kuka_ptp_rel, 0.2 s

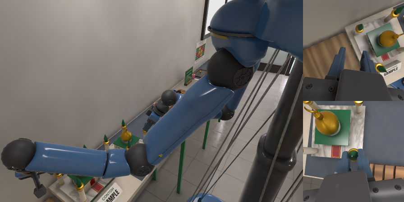R joints -44 4 113 -13 -90 24, 446 66 138, 48 14 -86, 28 -96 0, 19. L joints 45 36 77 30 -105 -69, 555 544 207, 42 -27 -87, -56 -83 -1, 34. Torso joints 766. Base. Camera -8 714 754, 47 -72 -50, -84 -54 -1

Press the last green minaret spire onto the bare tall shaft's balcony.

R: PTP_REL {A1 -0.32, A2 -0.19, A3 2.08, A4 -0.18, A5 -1.78, A6 -0.12}
R: GRIP(0.0)
L: PTP_REL {A1 0.11, A2 -0.32, A3 0.85, A4 0.13, A5 -0.39, A6 0.14}
